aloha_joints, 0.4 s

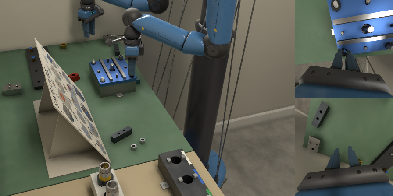R joints 41 -12 114 0 -103 19, 293 -400 952, 0 0 -100, 87 50 0, 27. L joints -51 -10 113 0 -103 -155, 262 -11 952, 0 0 -100, -44 -90 0, 16. Torso joints 841. Base. Camera 829 1117 1711, -41 -71 -58, -88 47 4
[-0.893, -0.175, 1.968, -0.001, -1.795, -2.708, 0.17, 0.714, -0.201, 1.992, 0.000, -1.792, 0.332, 0.29, 0.841, 0.000, 0.000, 0.000]

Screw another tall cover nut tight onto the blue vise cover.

[-0.892, -0.172, 1.965, -0.001, -1.795, -2.723, 0.29, 0.713, -0.200, 1.991, 0.000, -1.792, 0.332, 0.29, 0.841, 0.000, 0.000, 0.000]
